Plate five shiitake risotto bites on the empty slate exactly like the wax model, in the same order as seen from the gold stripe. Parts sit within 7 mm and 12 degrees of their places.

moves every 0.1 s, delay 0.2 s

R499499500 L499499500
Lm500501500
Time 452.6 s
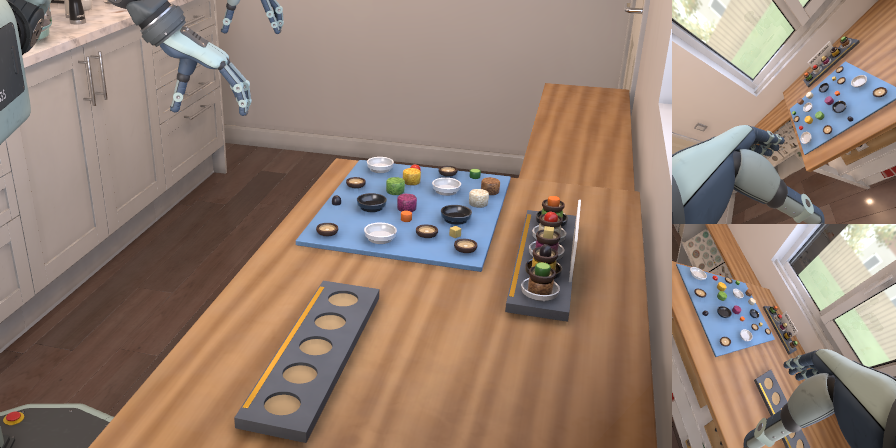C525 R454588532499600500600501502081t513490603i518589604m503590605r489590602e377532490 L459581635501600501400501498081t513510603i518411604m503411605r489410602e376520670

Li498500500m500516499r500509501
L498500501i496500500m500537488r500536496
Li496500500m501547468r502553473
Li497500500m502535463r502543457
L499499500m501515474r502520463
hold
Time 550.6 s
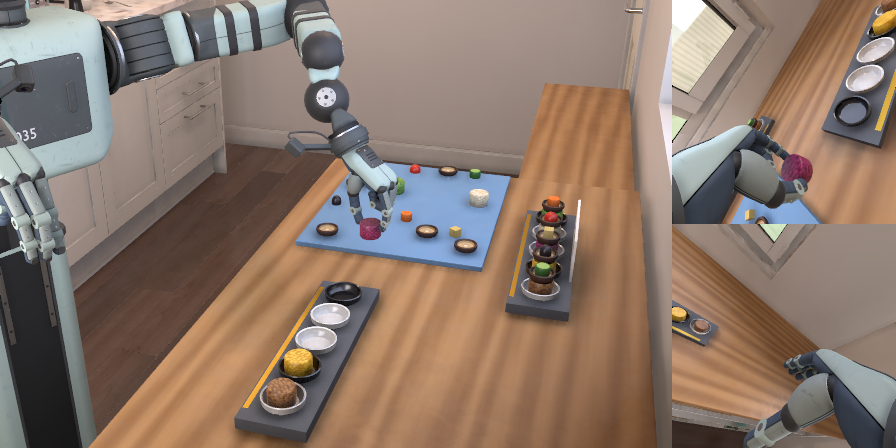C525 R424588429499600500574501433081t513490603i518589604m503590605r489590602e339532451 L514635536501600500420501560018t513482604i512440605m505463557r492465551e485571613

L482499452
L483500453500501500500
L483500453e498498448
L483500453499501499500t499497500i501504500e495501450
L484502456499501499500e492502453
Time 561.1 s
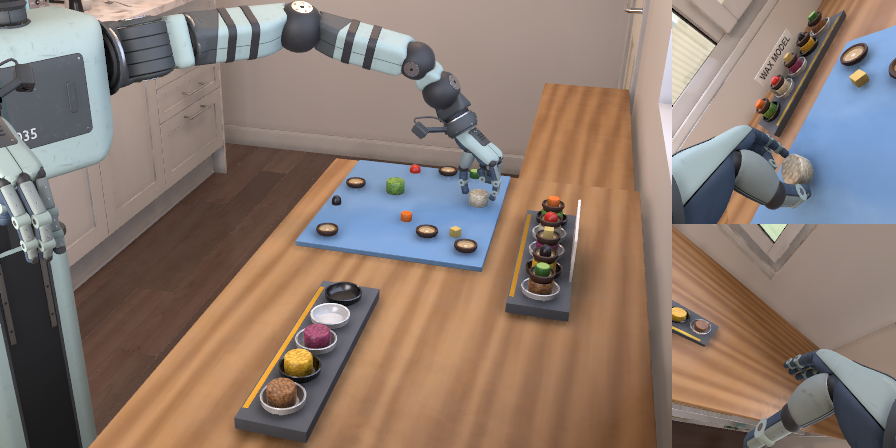C525 R424588429499600500574501433081t513490603i518589604m503590605r489590602e339532451 L566649598501600500416500555026t513487605i513434605m505463562r492466555e481578623

Lt500496500i500505500
Lt500500499i500501500
Lt500496499i500504499m500500499r500500499
Lm500500497r500500497
Lt500495499i500504499
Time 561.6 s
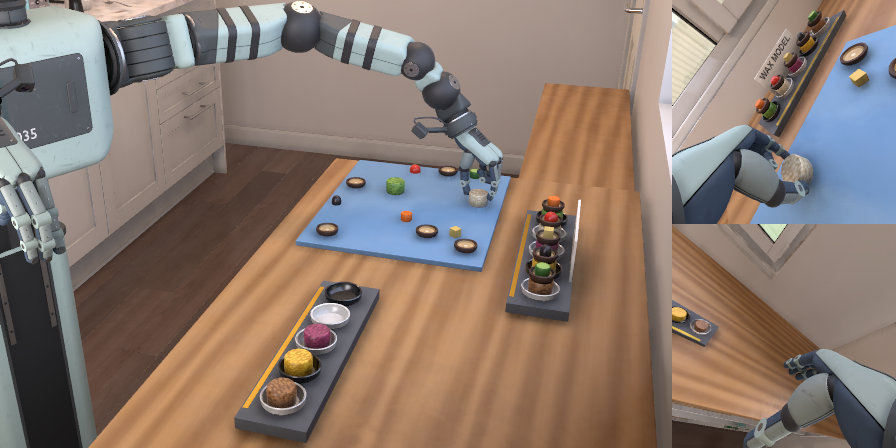C525 R424588429499600500574501433081t513490603i518589604m503590605r489590602e339532451 L566649598501600500416500555021t513484605i513439606m505464563r492466556e481578623

L499497500t500495500m500500497
L499491500m500500498r500499498
L498484499t500496500m500500498e500499501
L495476495
L490472488
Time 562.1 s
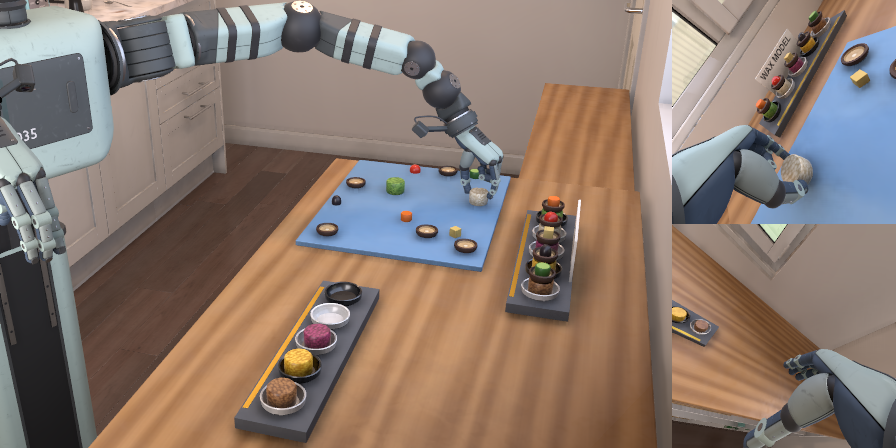C525 R424588429499600500574501433081t513490603i518589604m503590605r489590602e339532451 L566649598500600500416500555019t513483604i513440605m505464559r492466553e481578623

L483474474i501505499r500500499
L475481464
L471489458
L470495456
L470498456
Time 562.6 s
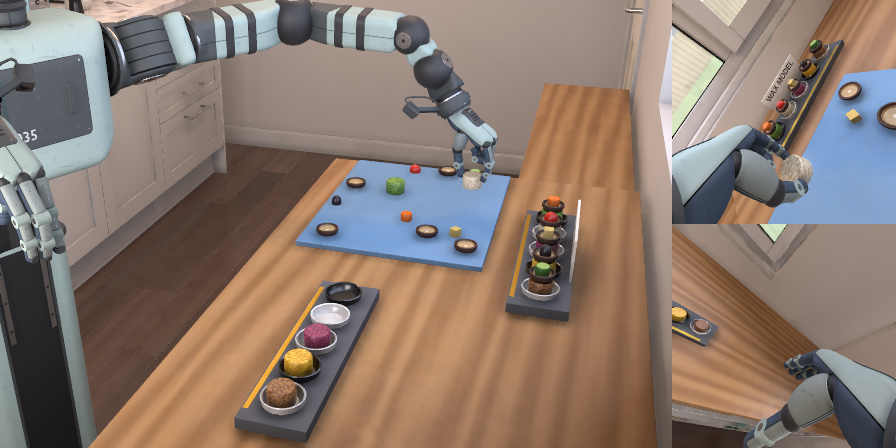C525 R424588429499600500574501433081t513490603i518589604m503590605r489590602e339532451 L560636588501600500416500555018t513483605i513440605m505464558r492465551e478576628

L470498456
L470499456499500500500
L469499456
L469499457e511495482
L470499456e513495477
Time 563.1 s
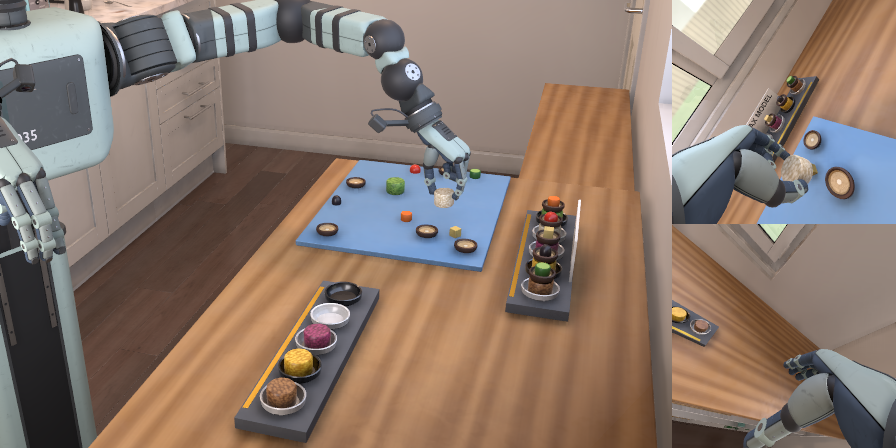C525 R424588429499600500574501433081t513490603i518589604m503590605r489590602e339532451 L544635564501600500416501555018t513483605i513441605m505464558r492465551e478575627

L470500456t500496499i500503500
L470500456
L470499456
L470499456
L471499457
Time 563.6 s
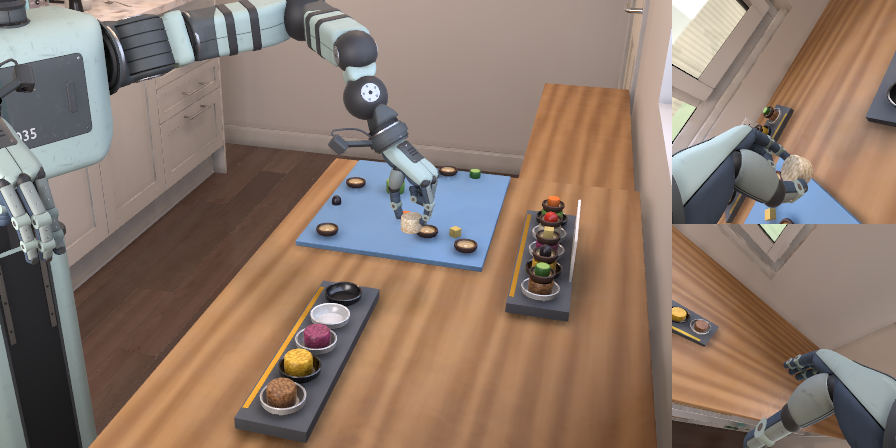C525 R424588429499600500574501433081t513490603i518589604m503590605r489590602e339532451 L529635539501600500416501555018t513482604i513441605m505464558r492465551e484571615

L470499457e508493455
L470500457e506496451
L471500458
L473502460
L476503464500500500500
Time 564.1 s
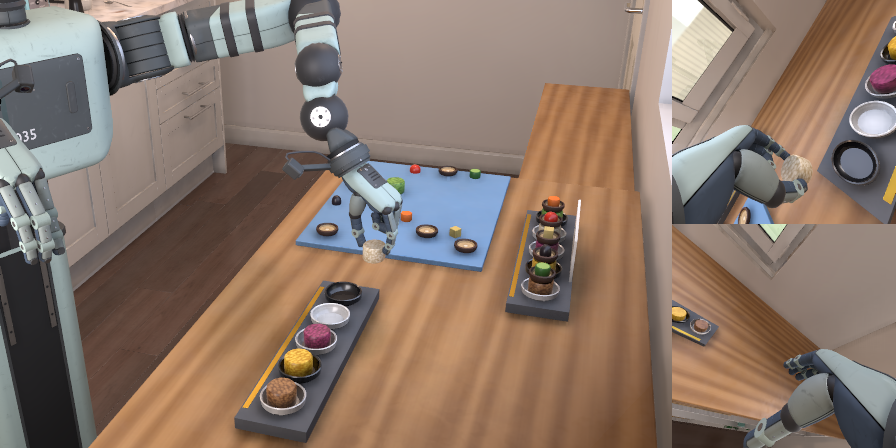C525 R424588429499600500574501433081t513490603i518589604m503590605r489590602e339532451 L513635515501600500416501555018t513482604i513440605m505464558r492465551e489566592

L479506471
L483508477
L488508484
L492507490
L495506495
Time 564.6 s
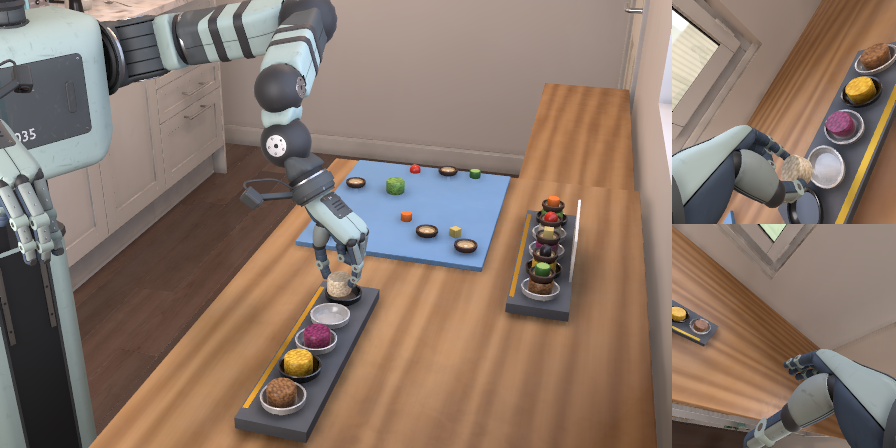C525 R424588429499600500574501433081t513490603i518589604m503590605r489590602e339531451 L501638496501600500416501555018t513482604i513441605m505464558r492465551e487565571

L497504497
L499502499
hold
hold
hold
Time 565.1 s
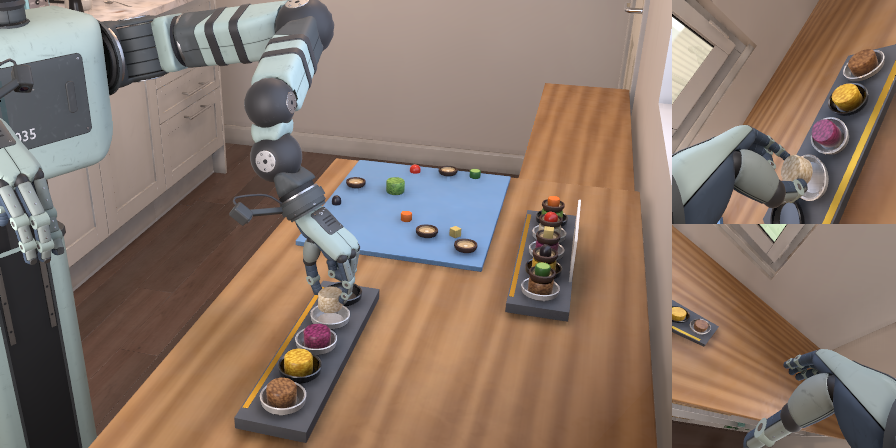C525 R424588429499600500574501433081t513490603i518589604m503590605r489590602e339531451 L499641492501600500416501555018t513482604i513441605m505464558r492465551e487566566

hold
hold
L500499503e501504500
Le501504501
hold
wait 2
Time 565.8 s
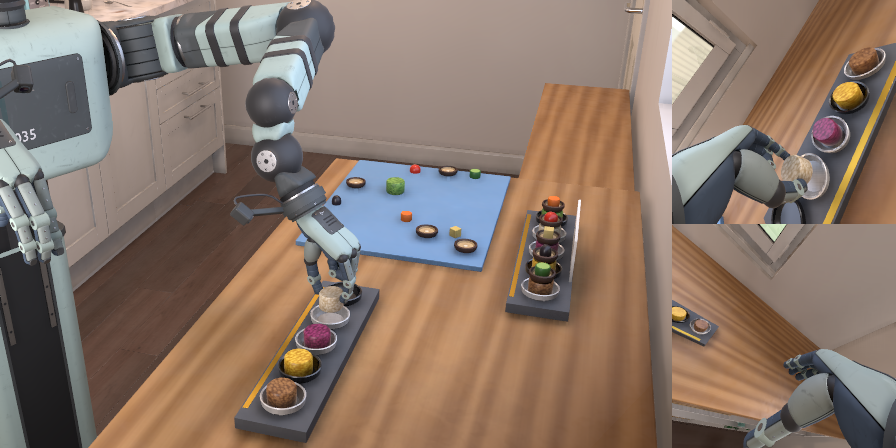C525 R424588429499600501574501433081t513490603i518589604m503590605r489590602e339532451 L499641493501600500416501555018t513482604i513441605m505464558r492465551e487567567

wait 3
L499504501
L499508500
L499509500
L499508501
L499506501
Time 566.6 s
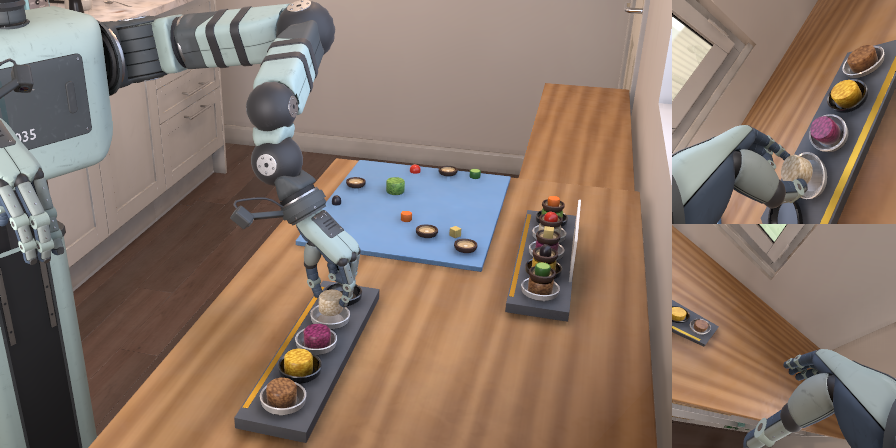C525 R424588429499600500574501433081t513490603i518589604m503590605r489590602e339532451 L499643493501600500416501555018t513482604i513441605m505464558r492465551e487568566

L499504501t500497500
L499503501t500499500i500501500
Lt500501500i500499500
hold
Lt500501500i500499500
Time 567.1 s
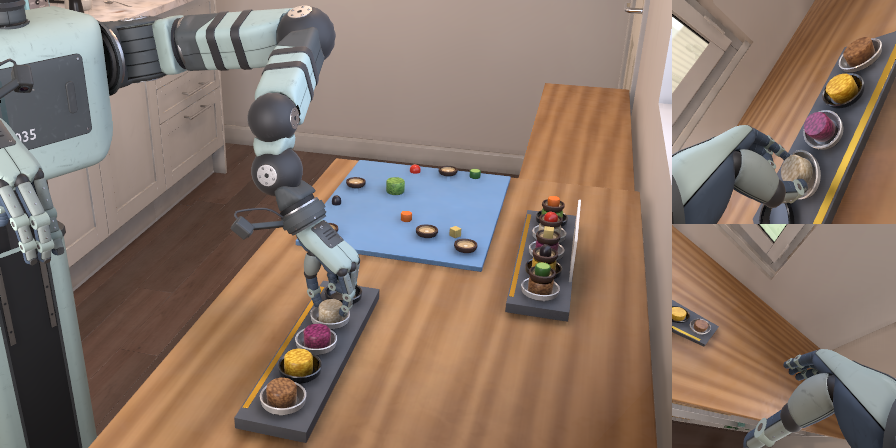C525 R424588429499600500574501433081t513490603i518589604m503590605r489590602e339532451 L499647493501600500416501555018t513482604i513440605m505464558r492465551e487570566

Lt500501500i500499500
Lt500503500i500497500
Lt500506500i500494500m500500501r500500501
Li500494500m500500503r500501503
Lt500503500m500500504r500501504
L500499501
L500494501m500500502r500500502
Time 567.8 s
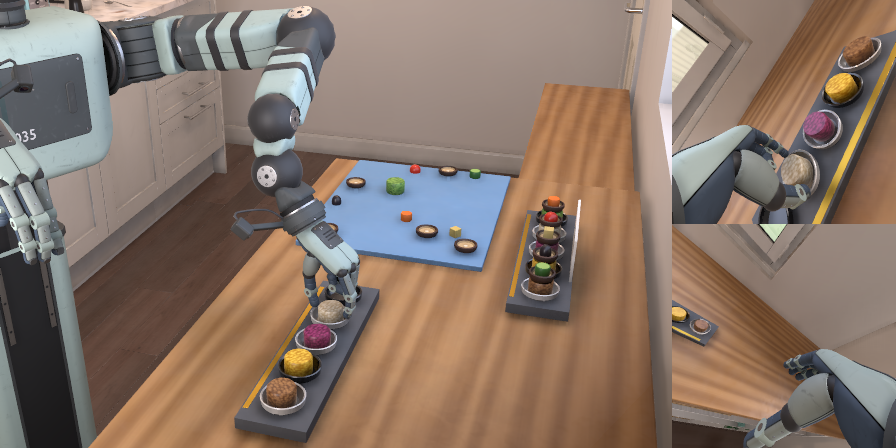C525 R424588429499600500574501433081t513490603i518589604m503590605r489590602e339532451 L499647493501600500416501555028t512489604i513433605m505464559r492466553e487570566

L500488502
L501484508500499500500
L503481516500497500500t500501500i500499500
L507485530500494500500t500504500i500496500
L510491542500493500500e506499534
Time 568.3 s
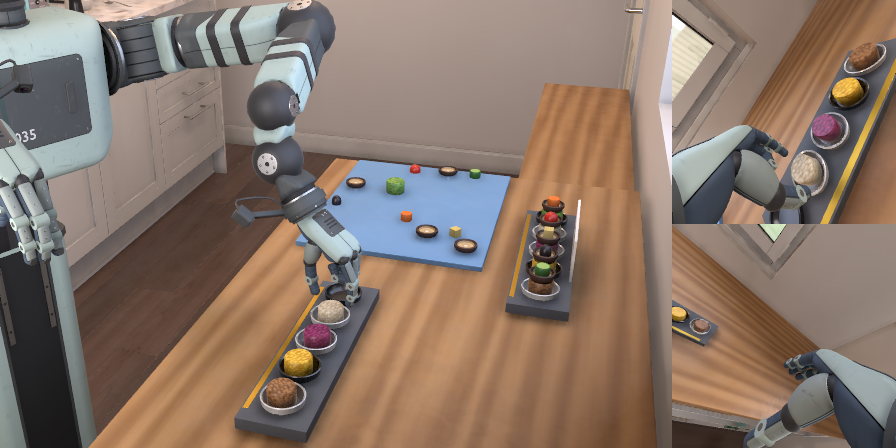C525 R424588429499600501574501433081t513490603i518589604m503590605r489590602e339532451 L499643494501600500416501554029t512489604i513432605m505464562r492466555e487567567

L512496549500493500500
L513498551500493500500
L512499551500492500500e499496541
L512500550500492500500e496496542
L512499550501493500500e495504543
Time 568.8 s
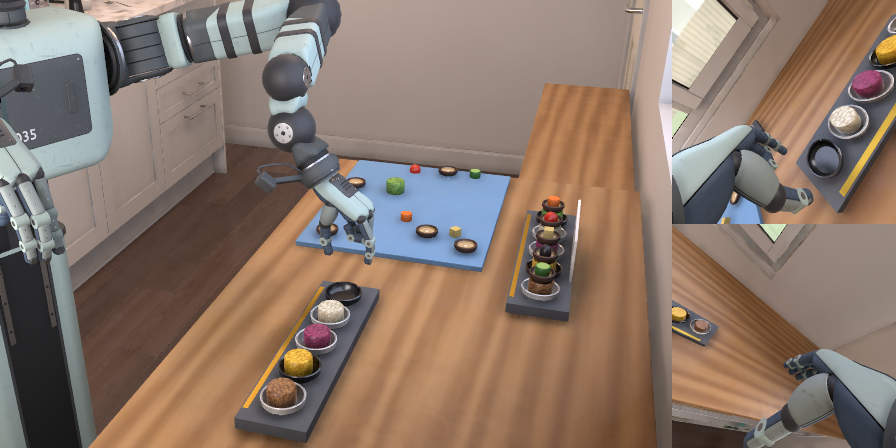C525 R424588429499600500574501433081t513490603i518589604m503590605r489590602e339532451 L506638519501600500409501542034t512493604i513428605m505464562r492466555e489566587

L512499550501493500500
L512499551500492500500
L512500550500492500500
L512499550500493500500
L512499550500493500500
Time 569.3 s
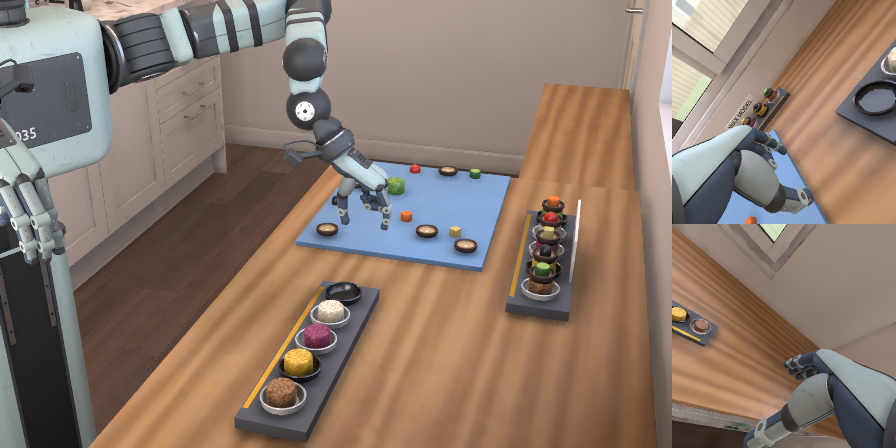C525 R424588429499600500574501433081t513490603i518589604m503590605r489590602e339531451 L512638546501600500404501529035t512493604i513428605m505464562r492466555e485568612

L512499550501492500500
L512499550501492500500
L512499549500493500500
L512499550500493499500
L512499550500492499500
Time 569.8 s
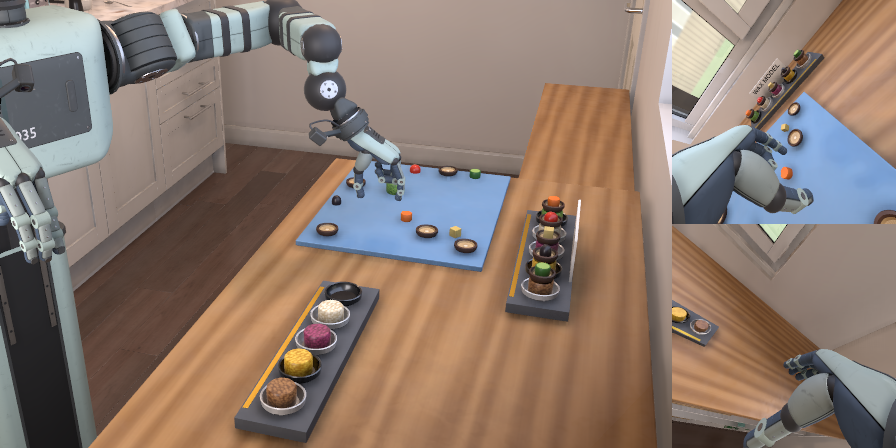C525 R424588429499600500574501433081t513490603i518589604m503590605r489590602e339531451 L519638571501600500401500516035t512493604i513428605m505464562r492466555e472578635

L512500549500492500500e475514520
L511502546501493500500e479511514
L509503541501493500500
L508504534500492499500
L507506528500493499500
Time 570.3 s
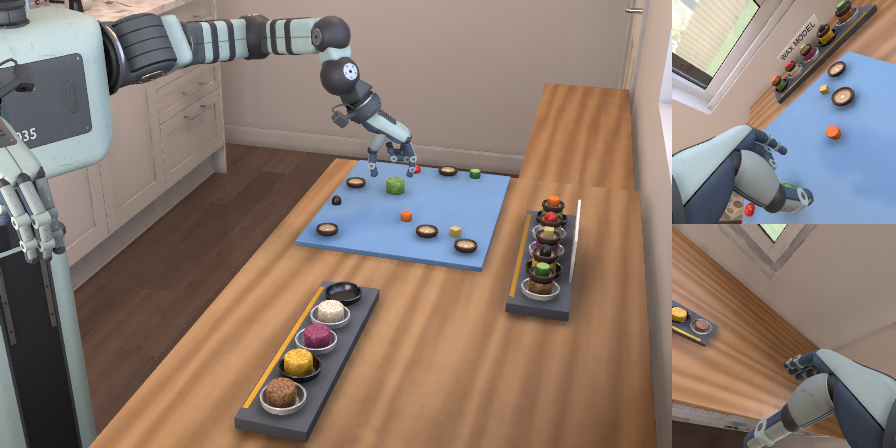C525 R424588429499600500574501433081t513490603i518589604m503590605r489590602e339532451 L526639600500600500400500501035t512493604i513428605m505464562r492466555e457589647

L504507520501494500500
L502507514501495500500
L501505508
L500504504
hold
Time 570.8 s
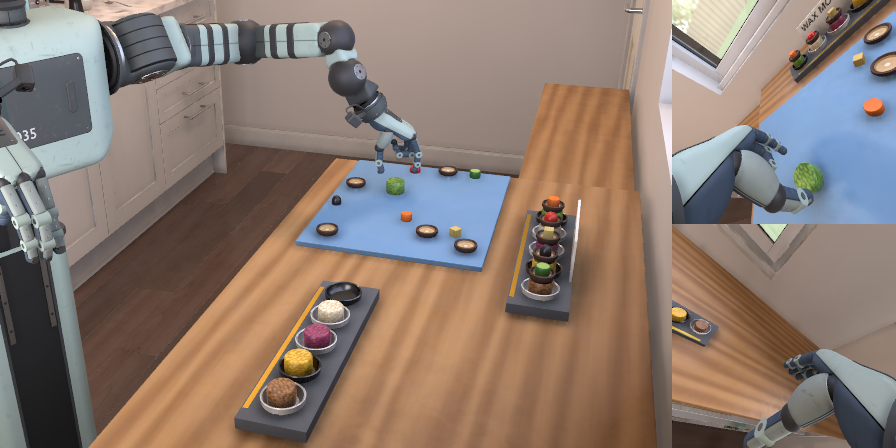C525 R424588429499600500574501433081t513490603i518589604m503590605r489590602e339532451 L529643612500600501401500490035t512493604i513428605m505464562r492466555e452592650

hold
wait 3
L498499499
hold
L498499499
hold
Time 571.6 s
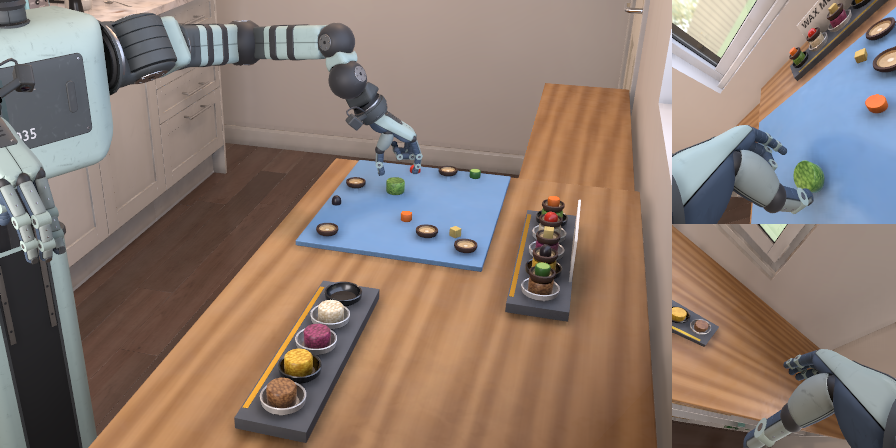C525 R424588429499600500574501433081t513490603i518589604m503590605r489590602e339532451 L529644612501600501401501490035t512493604i513428605m505464562r492466555e452592650

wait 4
L497503501t500499500i500501500
L496508501t500494500i500505500m500500499r500500499
L496510501t500498500i500501500m500499500r500500501
L497509500t500497500i500502500r500500501
L498507500t500496500i500504500m500500499r500500499
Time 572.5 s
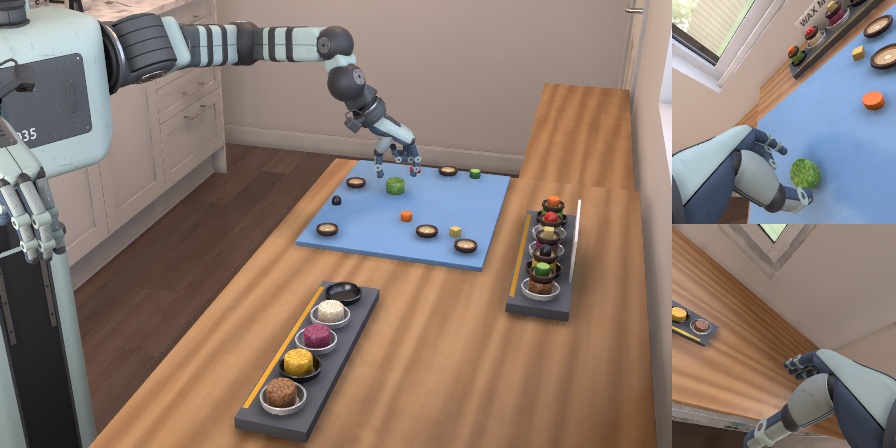C525 R424588429499600500574501433081t513490603i518589604m503590605r489590602e339532451 L528646613500600501401501490032t512491604i513430605m505464562r492466555e451593650

L499503500t500498500i500503500m500500501r500500499
Lt500496500i500505500r500501500
Lt500496500i500505500m500500501r500500501
L499499500t500496500i500505500
Lt500496500i500505500
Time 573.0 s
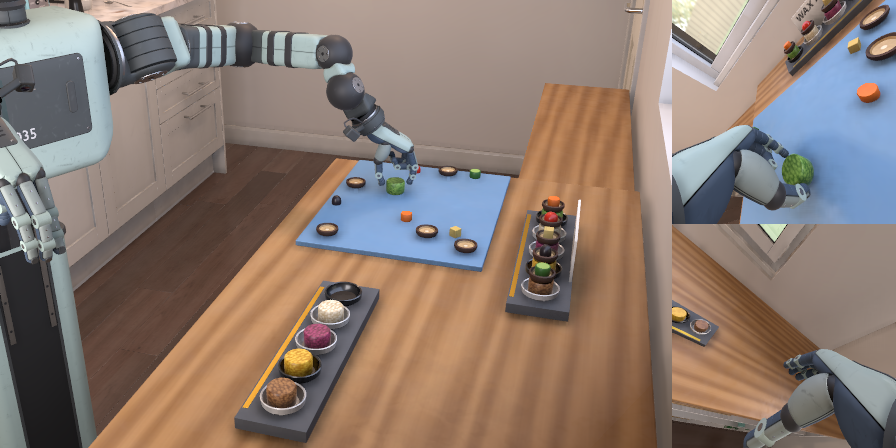C525 R424588429499600500574501433081t513490603i518589604m503590605r489590602e339532451 L528649613500600501400501490026t512487604i513434605m505463562r492466555e450593651

Lt500501500i500505500
Lt500497499i500504499m500500499r500500499
Lt500496499m500500497r500500498
Lt501493499i501503499r500500497
L499498500m500500497
L498491500i500504500m500500498r500500498
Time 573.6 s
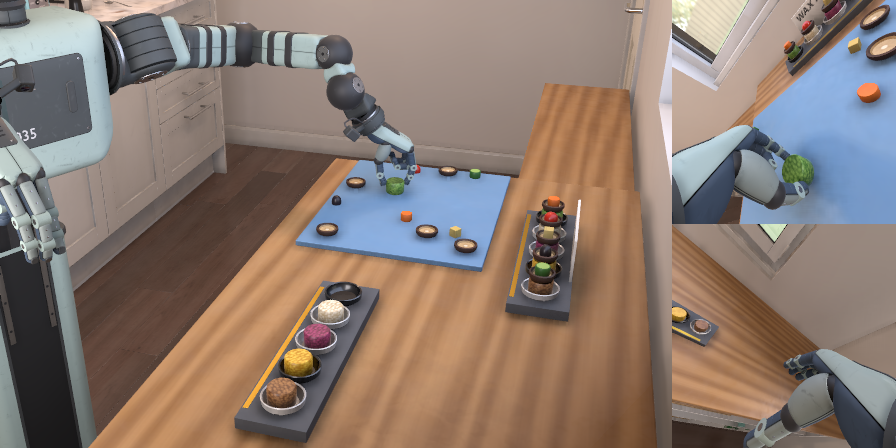C525 R424588429499600500574501433081t513490603i518589604m503590605r489590602e339532451 L528649613500600501401501490020t512484604i513440605m505463561r492466555e450593651

L498483499t500496500m500500498r500499498
L497475493500501500500
L495471485500503500500
L492475470500504500500
L488482456500505500500
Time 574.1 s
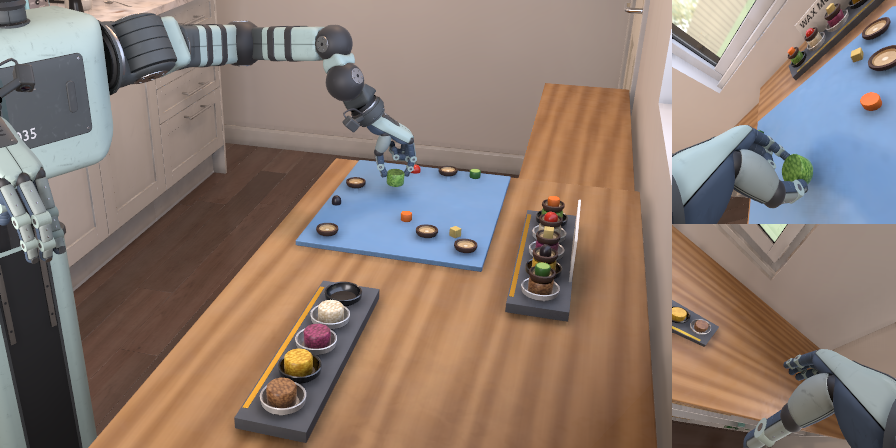C525 R424588429499600500574501433081t513490603i518589604m503590605r489590602e339532451 L528643611501600501400501491019t513483604i512440605m505463558r492465551e451592650

L486490448500506500500t501495499i501505499
L486496447500506501500
L486498446500506501500
L485499447500505500500
L485499447500505500500
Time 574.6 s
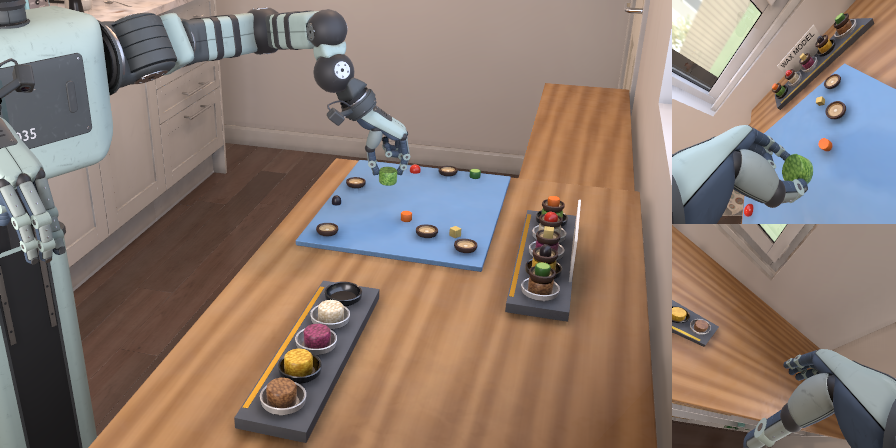C525 R424588429499600500574501433081t513490603i518589604m503590605r489590602e339532451 L522635588501600501400501500018t513482604i513441605m505463557r492465551e464584642

L485499447499506500500
L485500446499506500500e526471452
L485500447500506500500e522465446
L486498448500506500500e515462443
L486499447500506501500e508462440
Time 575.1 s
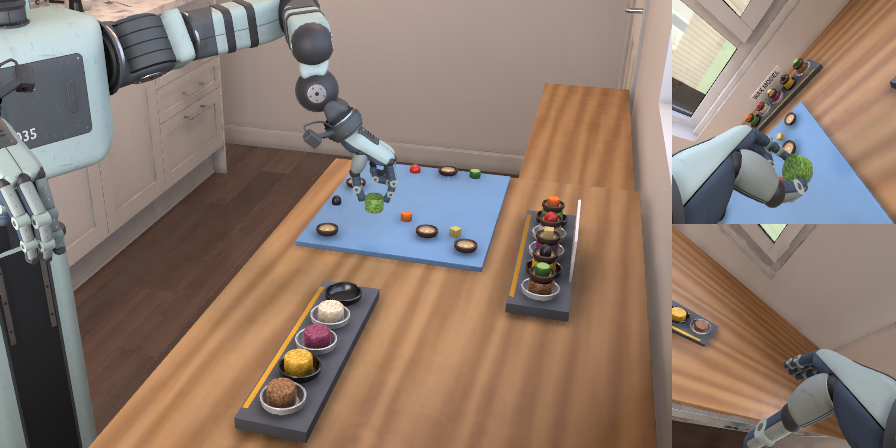C525 R424588429499600500574501433081t513490603i518589604m503590605r489590602e339532451 L515635559501600500401501511017t513482604i513441605m505463557r492465551e481570621

L486499447500506500500e503469439
L486499448500506500500e501483444
L487502452499506500500
L488504457499505500500
L490506464499506500500
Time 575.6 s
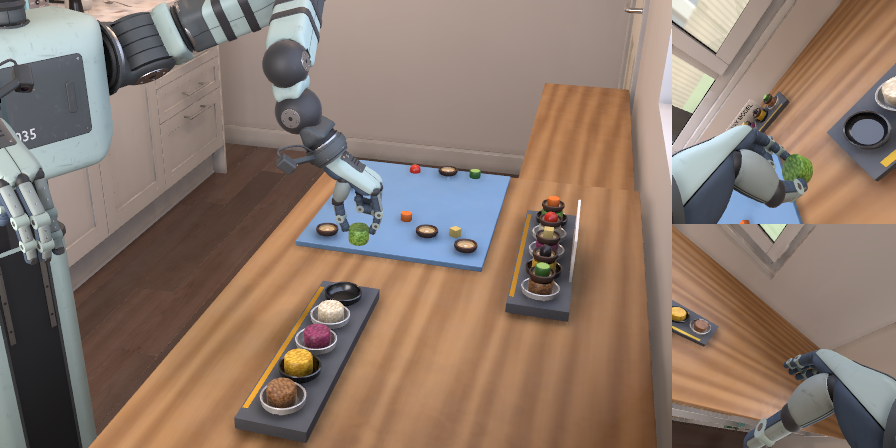C525 R424588429499600500574501433081t513490603i518589604m503590605r489590602e339532451 L509635529501600501402501522017t513482604i513441605m505463557r492465551e486553589

L492507471500506500500
L494508480500505500500t499496499i500505499
L496508487
L497507493499501500500
L498504497
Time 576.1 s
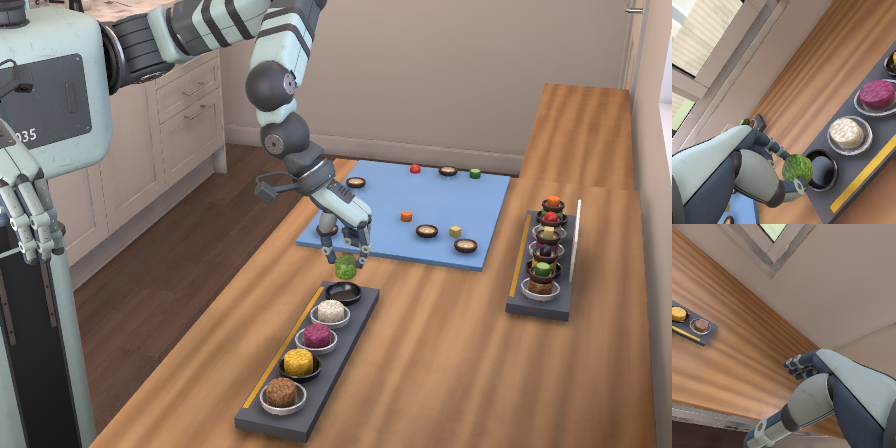C525 R424588429499600500574501433081t513490603i518589604m503590605r489590602e339532451 L504639511501600501405500532017t513482604i513441605m505463557r492465551e484554572

L499502499
hold
hold
hold
hold
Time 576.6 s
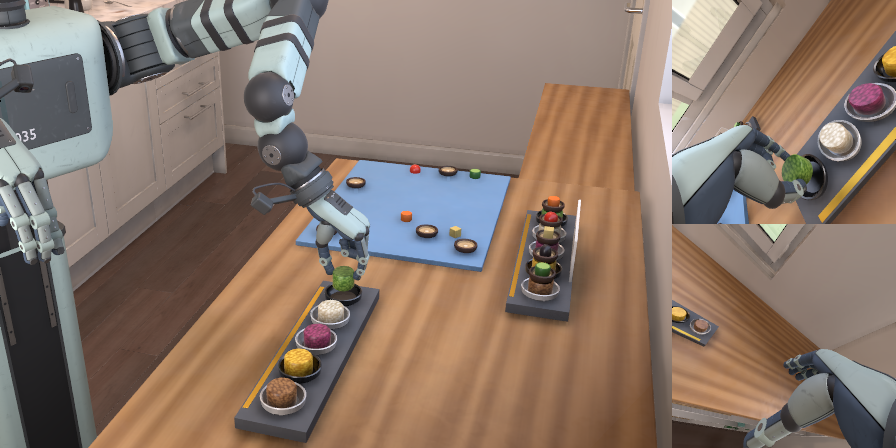C525 R424588429499600500574501433081t513490603i518589604m503590605r489590602e339532451 L503641508501600500405501533017t512482604i512441605m505463557r492465551e484555569

L500499502
L500499503t501496500
hold
hold
hold
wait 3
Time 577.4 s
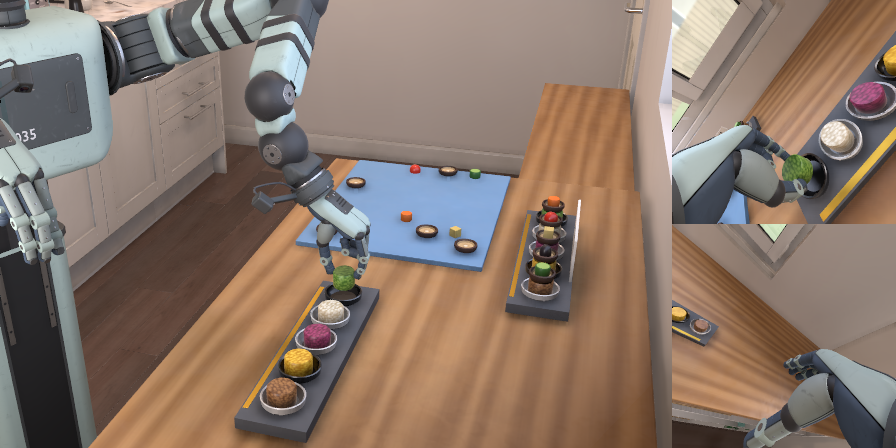C525 R424588429499600500574501433081t513490603i518589604m503590605r489590602e339532451 L504641508501600500405501533017t512482604i512441605m505463557r492465551e485555570

L499504501
L498508501
L498509501
L499508500
L499506501
L499504501t501497500i501503500
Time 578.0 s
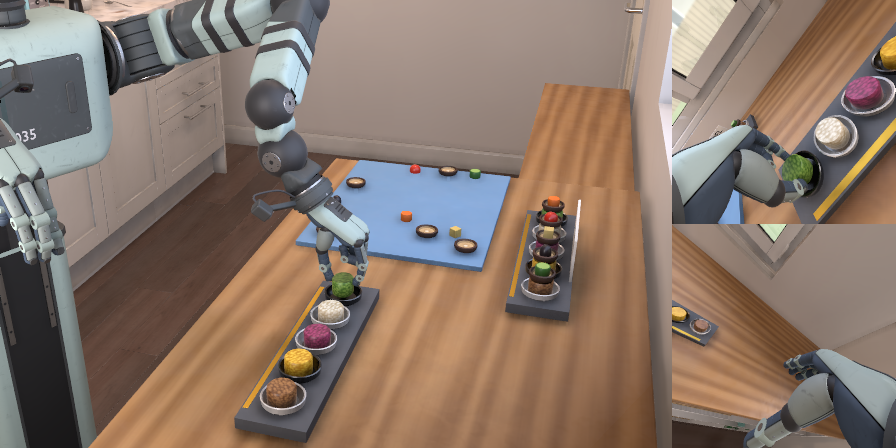C525 R424588429499600500574501433081t513490603i518589604m503590605r489590602e339532451 L503645508501600500405501533017t512482604i512441605m505463557r492465551e485557569

L500502501t500499500i500501500
L500501501t500501500i500499500
hold
Lt500501500i500499500
Lt500501500i500499500
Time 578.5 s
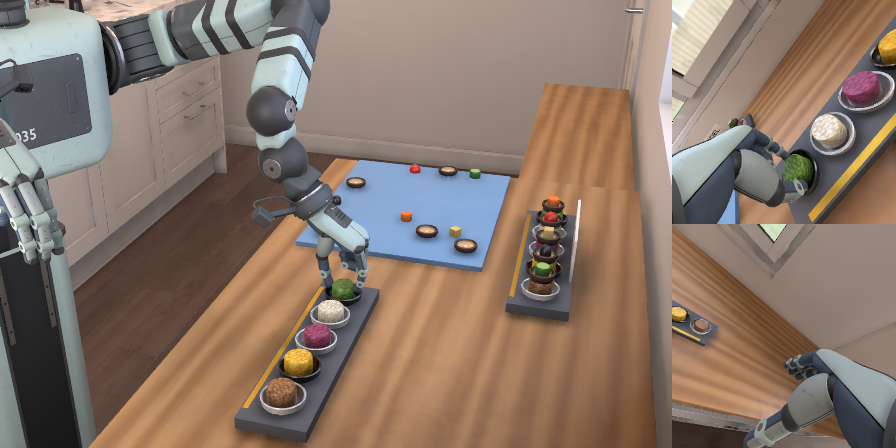C525 R424588429499600500574501433081t513490603i518589604m503590605r489590602e339532451 L503647508501600500406501533019t512483605i513440605m505463557r492465551e485558568

Lt500503500i500497500
Lt500506500i500493500m500500501r500500501
Lm500500503r500501503
Lm500500504r500501503
Lr500501503
L499497501m500500502
L499492501
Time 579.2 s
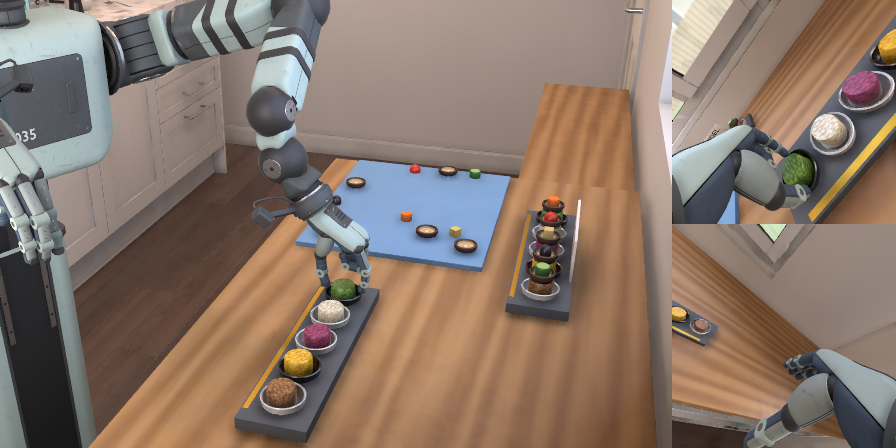C525 R424588429499600500574501433081t513490603i518589604m503590605r489590602e339532451 L503647508501600500405501533029t512489605i513433605m505463560r492466553e485558568

L501487503e500496505
L506483507e501495512
L515482513t500502500i500497500e502494520
L526487522500499500500t500505500i500495500e504498529
L535493530500498500500e505503535
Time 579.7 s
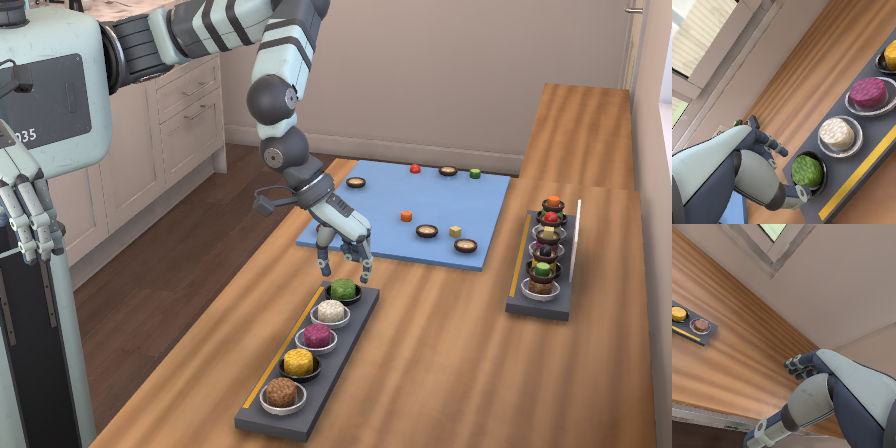C525 R424588429499600501574501433081t513490603i518589604m503590605r489590602e339532451 L505642510501600500405501533029t512490605i513432605m505463562r492467555e485556571

L539498534e505508536
L540499534500499500500
L540499534500498499500
L539499534500498499500
L539500534500498500500
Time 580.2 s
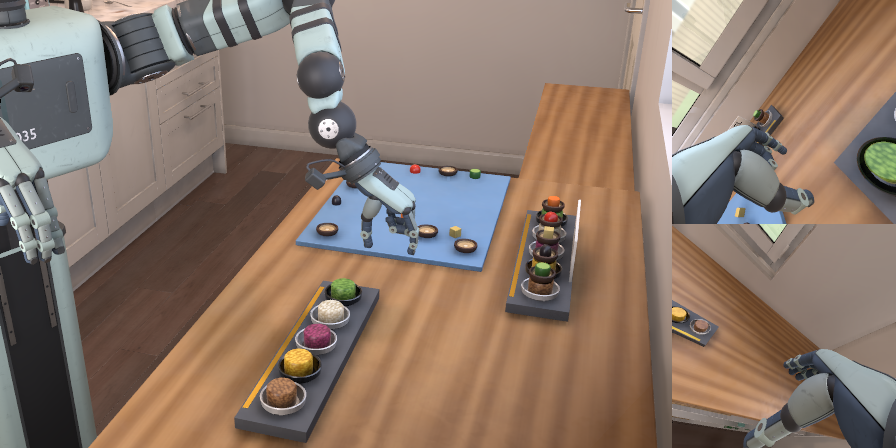C525 R424588429499600500574501433081t513490603i518589604m503590605r489590602e339532451 L523638525500600500405500531036t512494605i513428605m505463562r492467555e487557590

L539501533
L536504530500499499500
L530506526500498499500
L524509521
L518510516500498500500
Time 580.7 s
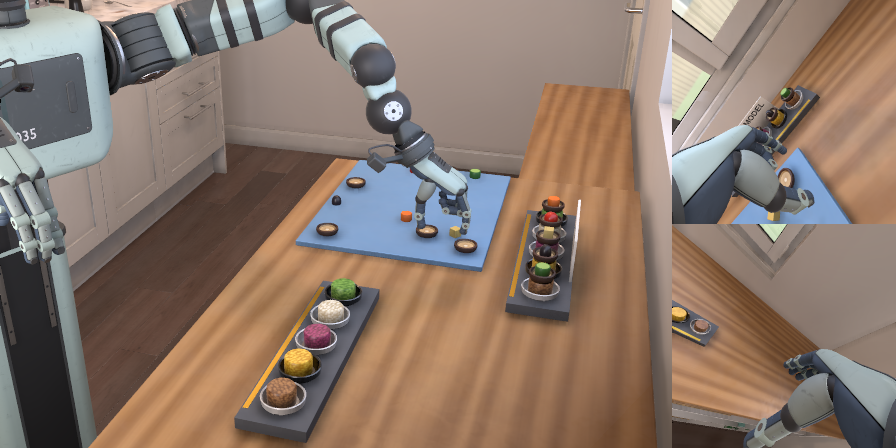C525 R424588429499600500574501433081t513490603i518589604m503590605r489590602e339532451 L543639541500600500404500528036t512494605i513427605m505463562r492467555e486561602

L512509511
L507508508
L503506505
L501504502
hold
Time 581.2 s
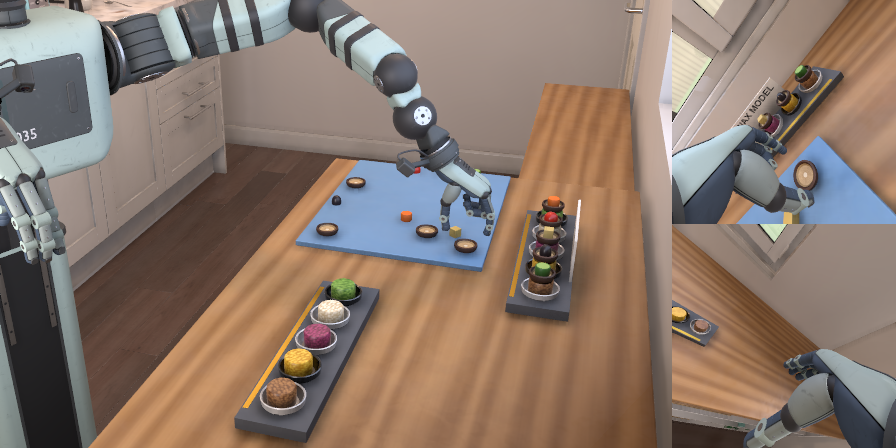C525 R424588429499600500574501433081t513490603i518589604m503590605r489590602e339532451 L554645551500600501403500525036t512494605i513427605m505463562r492467555e487565603

hold
L498499500
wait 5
L498498500
hold
L499499500
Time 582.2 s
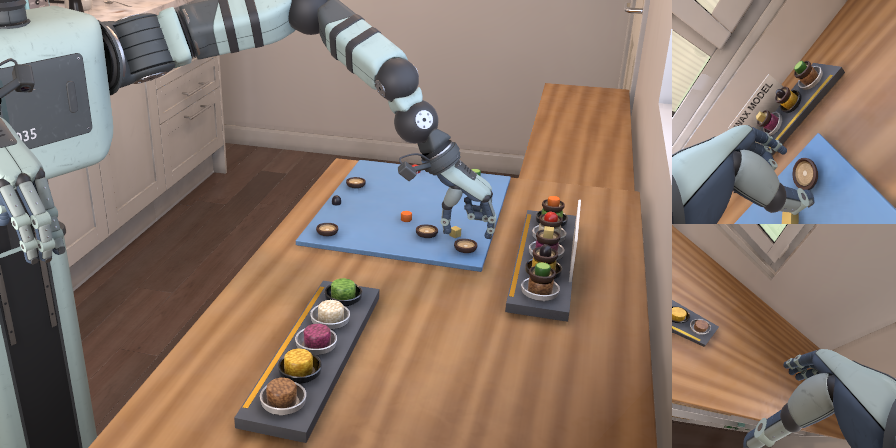C525 R424588429499600500574501433081t513490603i518589604m503590605r489590602e339532451 L555646551501600501403500525036t512494605i513427605m505463562r492467555e487565602

hold
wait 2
L498504501t500499500e501506500
L498510501t501495500i501505500m500500499r500500499
L498512501t500499500i500501500m500500501r500500501
L498510500t500498500i500502500m500500501
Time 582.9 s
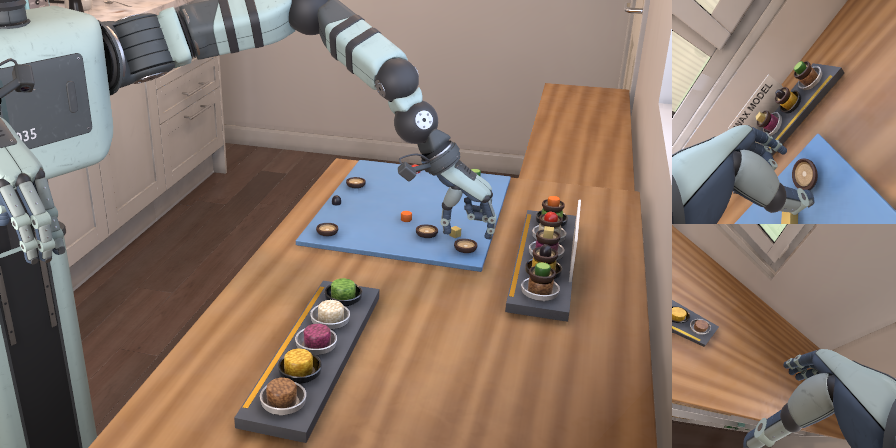C525 R424588429499600500574501433081t513490603i518589604m503590605r489590602e339532451 L554646551501600501403500525036t512494605i513427605m505463562r492467555e487566603

L499506500t500496500i500504500m500500499r500499499
L499503500t500498500i500503500m499500500r500499500
Lt500496500i500505500m499500500
Lt500496500i500505500m500500501r500500501
Lt500496500i500505500
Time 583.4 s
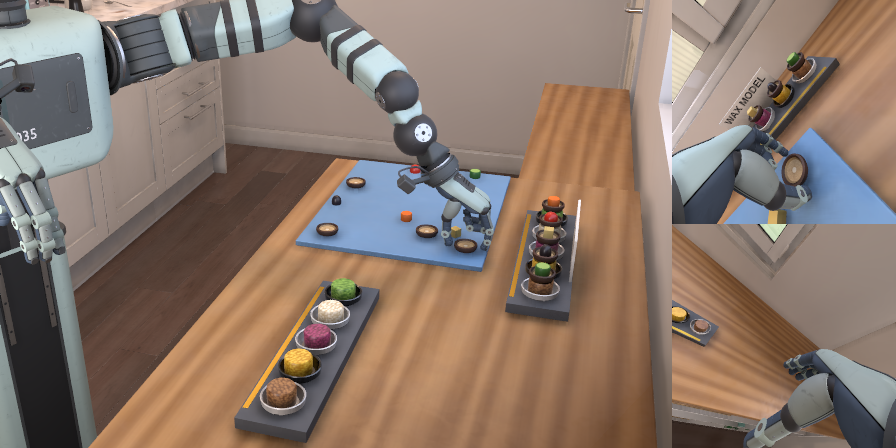C525 R424588429499600500574501433081t513490603i518589604m503590605r489590602e339532451 L554652551501600501403500525029t513489605i513433605m505463562r492466555e488569602

Lt500496500i500505500
Lt500496500i500505500
Lt500498500i500502500
Lt500496499i500504499m500500498r500500498
Lm500500497
L499498501t500494499i500506499r500500497
L499492500m500500497
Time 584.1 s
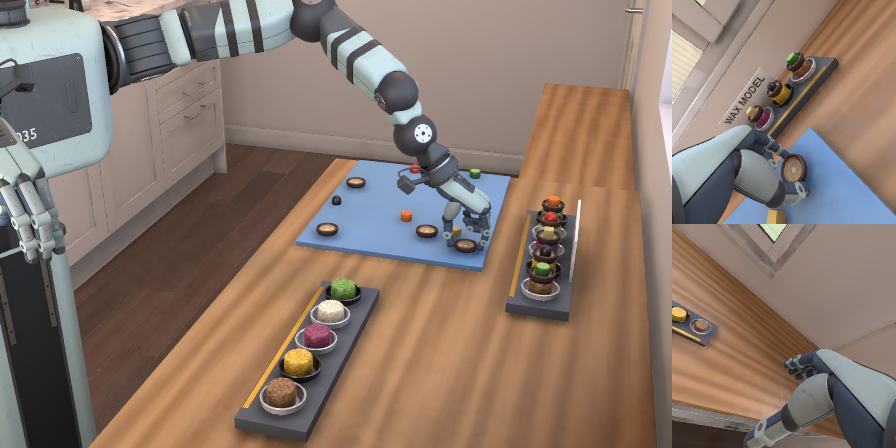C525 R424588429499600500574501433081t513490603i518589604m503590605r489590602e339532451 L554652551501600501403500525023t513486605i513438606m505463562r492466556e488569602

L498484499r500500498
L495476495500502500500
L491472489500504500500
L482476476500506500500
L475483464500508500500
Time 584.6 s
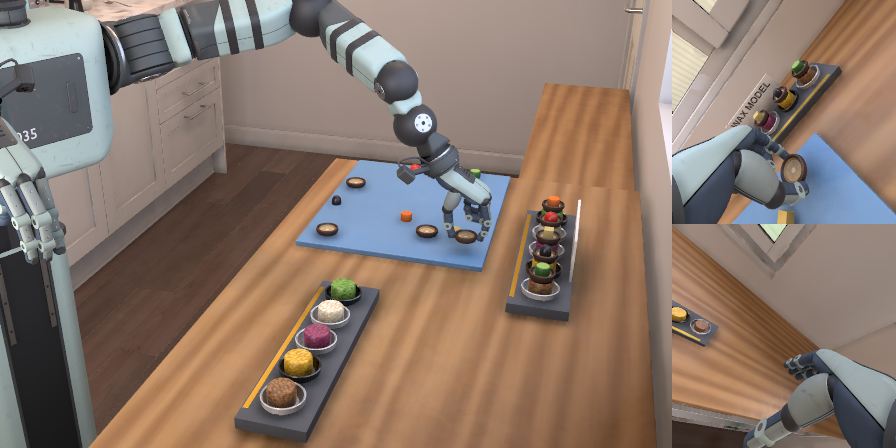C525 R424588429499600500574501433081t513490603i518589604m503590605r489590602e339532451 L554647551501600501403500525021t512485604i512439605m505463558r492466552e487566603

L471490459500509500500
L470495457500510500500
L470497457500510500500e502497477
L469499458500510500500
L469500458500509500500
